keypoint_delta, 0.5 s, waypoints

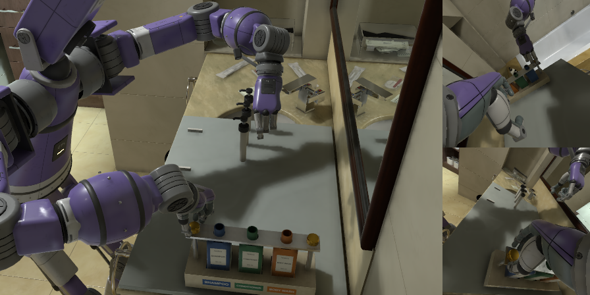R -64 741 699, 0 100 -1, 43 1 90, 33, tips 15 22 125, 23 71 126, 6 71 125, -10 40 66. L 95 644 920, 0 100 1, 9 -1 100, 32, tips 16 -15 109, 16 -79 109, 6 -44 74, -10 -40 66. Base. Camera 921, 0 60 80, 100 0 0

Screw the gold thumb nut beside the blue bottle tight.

R500500501531500492471499511t500499500r500500499 L500500501501501504500501495t500500500i500500500m500500500r500500499 B500500500
